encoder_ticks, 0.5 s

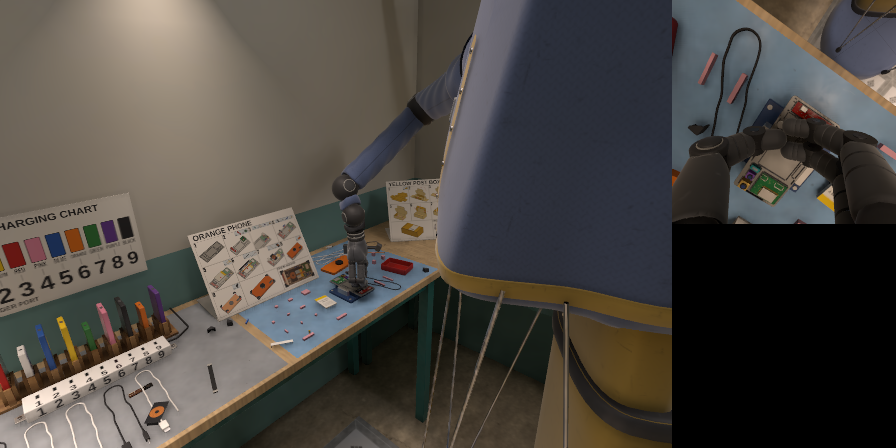R joints 66 70 -108 117 -61 -25 41, 446 -472 39, -7 -6 -100, -3 100 -5, 0, tips 0 -9 158, 15 7 160, -15 7 159. Torso joints 919. Base. Camera 155 648 676, 30 -89 -33, -95 -30 -5
2804,2850,814,3381,1351,1768,2518,0,0,-9,158,15,7,160,-15,7,159,919,0,0,2048

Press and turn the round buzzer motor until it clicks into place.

2800,2862,830,3394,1343,1768,2638,0,0,-7,157,15,5,159,-15,7,159,919,0,0,2048
